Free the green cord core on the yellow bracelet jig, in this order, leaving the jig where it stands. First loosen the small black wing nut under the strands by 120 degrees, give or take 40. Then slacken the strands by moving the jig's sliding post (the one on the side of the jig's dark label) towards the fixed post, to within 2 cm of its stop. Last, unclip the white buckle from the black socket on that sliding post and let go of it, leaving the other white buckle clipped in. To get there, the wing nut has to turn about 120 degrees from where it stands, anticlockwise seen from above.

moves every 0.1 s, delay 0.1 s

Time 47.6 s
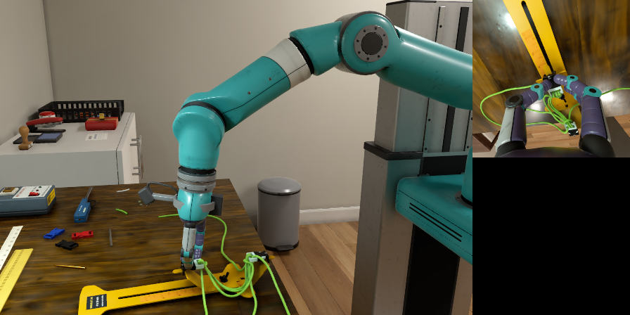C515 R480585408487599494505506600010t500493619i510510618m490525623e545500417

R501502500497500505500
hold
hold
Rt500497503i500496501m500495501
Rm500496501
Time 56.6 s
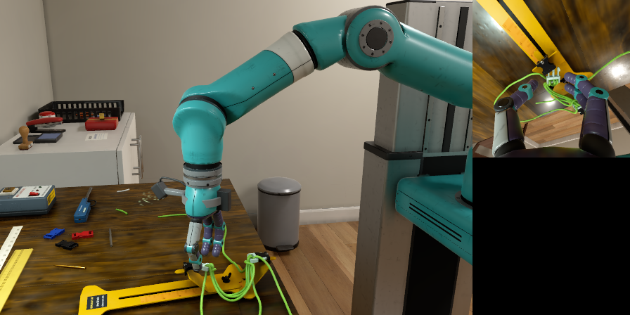C515 R486582407500600500533500594037t500474622i510525623m490526623e546498415

R502508502t500504500m500495500
R500506501t500504500i500495500m500495500
R500504500t500504500i500496500m500495500
Rt500504500i500496500m500495500
Rt500504500i500496500m500495500
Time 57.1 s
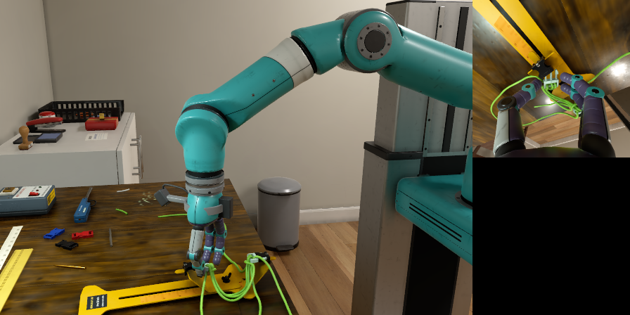C515 R487586408500600500535500594025t500479622i510519623m490519623e545499415

Rt500504500i500496500m500495500
Rt500504500i500496500m500494499
Rt500501500i500499500m500498499
Rt500505498i500496498m500495498
Rt500509496i500493497m500493497
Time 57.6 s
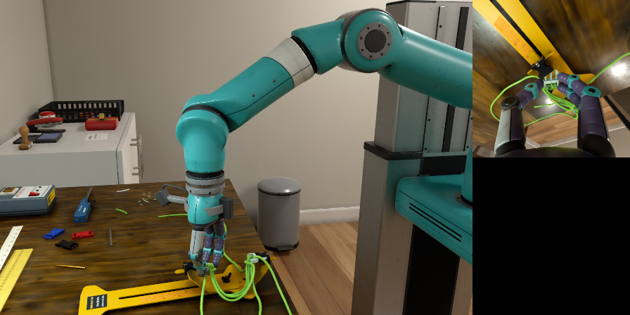C515 R487586408500600500535500594018t500483622i510515623m490515624e545499415

Rt500511496i500492497m500491497
Rt500511496m500491497
hold
Ri500493498
Ri500495499m500493498
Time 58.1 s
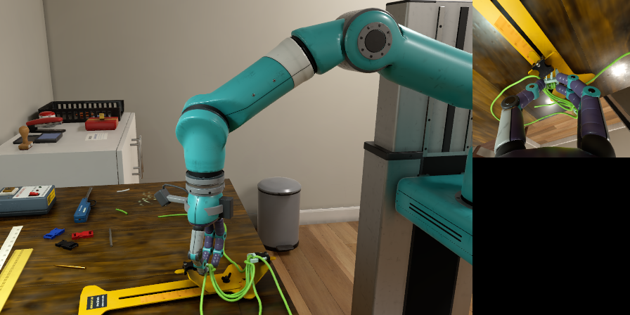C515 R487586408500600500535500594013t500485621i510512621m490512622e545499415

hold
hold
R501502501
R503502501
R505502501
R506501501t500507498
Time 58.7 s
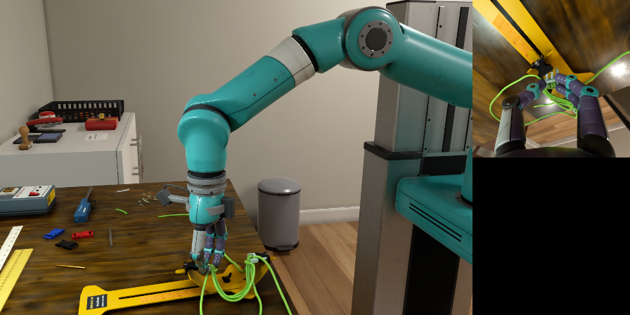C515 R488586408500600500535500594011t500487621i510511622m490513623e546498415

R507500501t500505499i500497499m500494498
R506500502i500496499
R504500505500499500500
R502500510499496502500
R499501515498493505500
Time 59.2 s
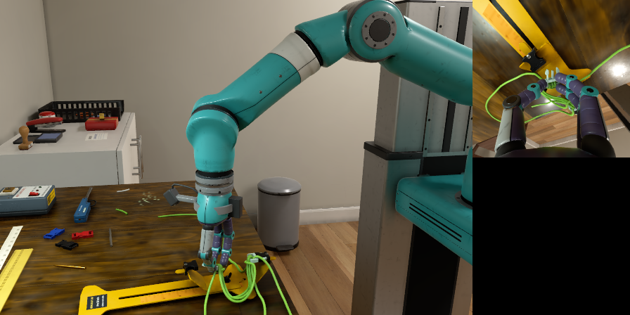C515 R491586409500600500534500594011t500487621i510512623m490513623e547495416

R497503519498491507500
R495506520499490508500
R494509520499490508500
R495510518499491507500
R497510514500493506500
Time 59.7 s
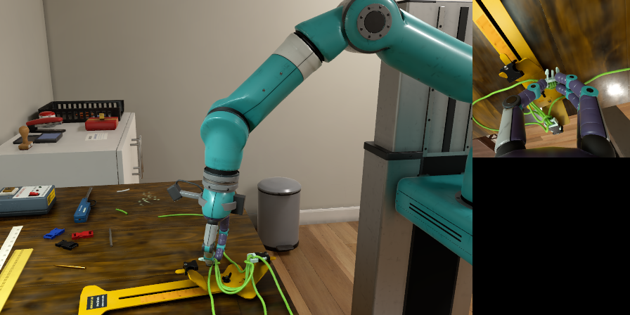C515 R489588419488599496519506598011t500487621i510512623m490513623e548492422

R498509510500496504500
R498506505500498502500
R499503503500498501500
hold
hold
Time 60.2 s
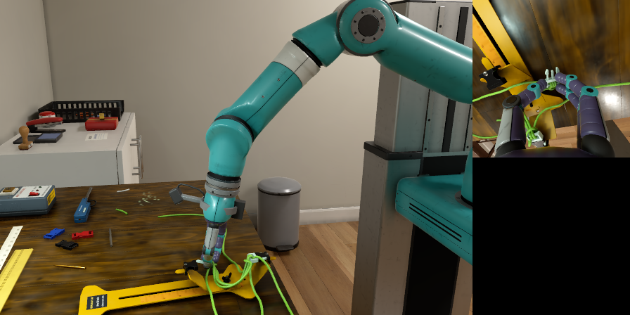C515 R487592423482598495510507599011t500487621i510512623m490513623e547494425

hold
hold
Rt500506498i500495498m500493498
Rt500503499i500497499m500495499
Rt500497500i500504500m500502499
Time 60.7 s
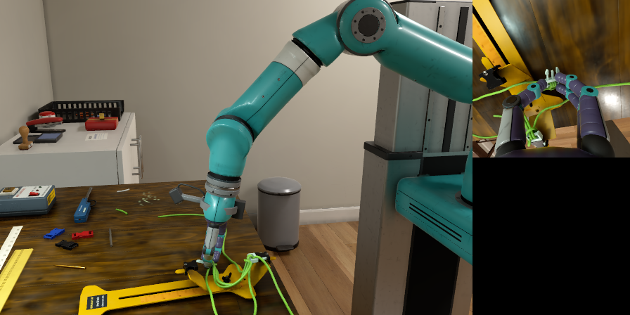C515 R487592423482598495510507599011t500487621i510512623m490513623e547494425

Rt500491501i500509501m500508500
Rt500490501i500511501m500510500
Rt500491501i500509500
Rt500495500i500505500
Rt500498500
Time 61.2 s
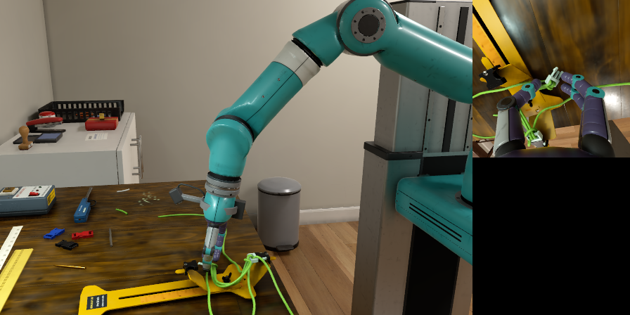C515 R487592423482598495510507599030t500477622i510522623m490522623e547494425

hold
R500497500
R500492500
R501483500
R501475499500501501500
